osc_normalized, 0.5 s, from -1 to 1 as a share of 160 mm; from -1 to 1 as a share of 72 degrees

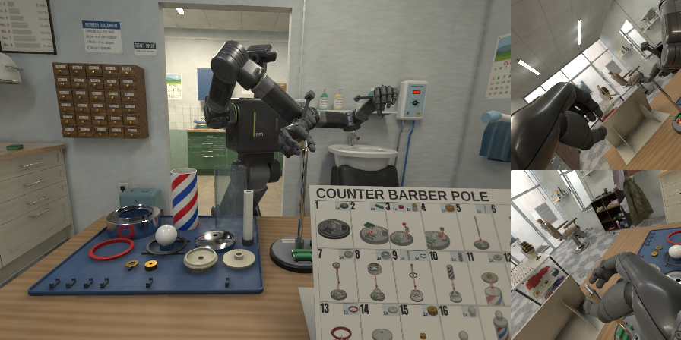R 548 -161 313, 91 -10 -40, -11 -99 0, 28, tips 15 26 125, 24 68 125, 6 68 125, -10 40 66, -22 39 60. L 442 269 426, 48 -51 -71, -39 60 -70, 16, tips 15 -31 124, 21 -62 125, 4 -62 126, -12 -62 122, -28 -65 109. Base. Camera 1067 -584 397, -86 46 -22, 47 88 2

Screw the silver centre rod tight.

[-0.005, -0.001, -0.104, -0.006, -0.137, 0.053, 0.62, -0.001, 0.037, 0.000, -0.001, -0.027, 0.000, -0.001, -0.035, 0.000, 0.000, 0.000, 0.000, 0.000, 0.000, 0.000, 0.002, 0.000, -0.001, 0.000, 0.000, 0.000, 0.67, 0.000, 0.000, 0.000, 0.000, 0.000, 0.000, 0.000, 0.000, 0.000, 0.000, 0.000, 0.000, 0.000, 0.000, 0.000, 0.000, 0.000, 0.000]
